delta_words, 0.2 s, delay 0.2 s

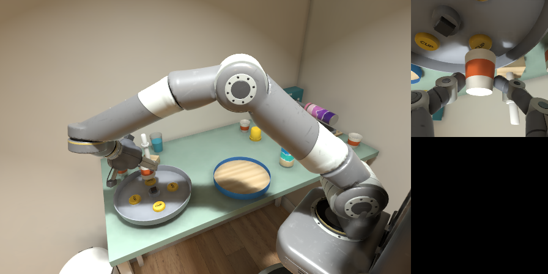R -241 500 643, 24 79 57, -92 0 39, 39, tips 0 -32 176, 30 116 164, 0 30 178, -30 115 164. Base. Camera 614, -3 52 85, 100 5 0

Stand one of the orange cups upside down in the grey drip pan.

R left 1 down 8 tipaway 0 close 15t500501500i500500500m500497499r500500500 B500500500
